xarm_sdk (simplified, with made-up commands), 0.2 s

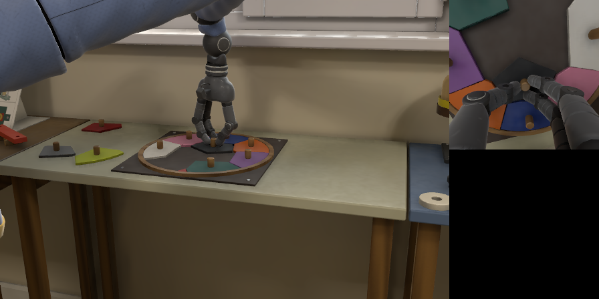R 824 -78 32, -1 6 -100, -10 99 6, 6, tips 0 -17 177, 15 15 178, -15 9 177. Base. Camera -231 -1037 455, 72 63 -31, 65 -76 -2
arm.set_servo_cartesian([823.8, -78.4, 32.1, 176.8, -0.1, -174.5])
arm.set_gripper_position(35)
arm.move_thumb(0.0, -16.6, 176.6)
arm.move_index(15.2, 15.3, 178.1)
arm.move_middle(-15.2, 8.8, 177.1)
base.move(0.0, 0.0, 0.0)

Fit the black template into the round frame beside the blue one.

arm.set_servo_cartesian([823.1, -80.7, 31.6, 176.7, -0.1, -175.5])
arm.set_gripper_position(0)
arm.move_thumb(0.0, -13.7, 175.7)
arm.move_index(15.2, 10.7, 176.4)
arm.move_middle(-15.2, 8.6, 177.0)
